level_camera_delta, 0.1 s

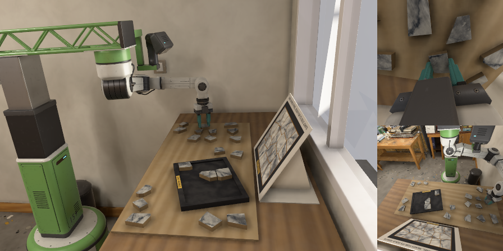R 45 574 1544, 0 100 0, -97 0 -24, 41. Base. Camera 605, -3 35 94, 100 7 0

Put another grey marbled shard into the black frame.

R500500500500500500460 B500500500
